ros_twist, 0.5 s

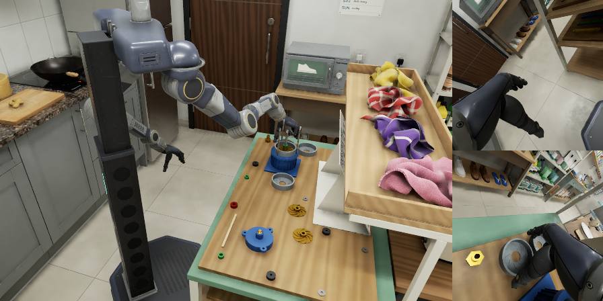R 660 -9 869, -1 -4 -100, 100 -9 0, 96, tips 15 -12 123, 24 106 124, 7 106 125, -10 40 66, -22 39 60. L 191 289 669, 0 0 -100, -96 -29 0, 96, tips 15 12 123, 21 -106 124, 4 -106 125, -13 -107 122, -28 -104 102. Base. Camera -243 -1087 1655, 40 75 -53, 89 -46 2

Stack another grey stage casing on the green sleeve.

right_twist: {linear: {x: 0.000, y: -0.002, z: -0.012}, angular: {x: 0.00, y: 0.00, z: 0.00}}
right_gripper: {position: 0.096}
right_thumb: {thumb_x: 0.000, thumb_y: 0.000, thumb_z: 0.000}
right_index: {index_x: 0.000, index_y: 0.000, index_z: 0.000}
right_middle: {middle_x: 0.000, middle_y: 0.000, middle_z: 0.000}
right_ring: {ring_x: 0.000, ring_y: 0.000, ring_z: 0.000}
right_little: {little_x: 0.000, little_y: 0.000, little_z: 0.000}
left_twist: {linear: {x: 0.000, y: 0.000, z: 0.000}, angular: {x: 0.00, y: 0.00, z: 0.00}}
left_gripper: {position: 0.096}
left_thumb: {thumb_x: 0.000, thumb_y: 0.000, thumb_z: 0.000}
left_index: {index_x: 0.000, index_y: 0.000, index_z: 0.000}
left_middle: {middle_x: 0.000, middle_y: 0.000, middle_z: 0.000}
left_ring: {ring_x: 0.000, ring_y: 0.000, ring_z: 0.000}
left_little: {little_x: 0.000, little_y: 0.000, little_z: 0.000}
cmd_vel: {linear: {x: 0.000, y: 0.000}, angular: {z: 0.000}}
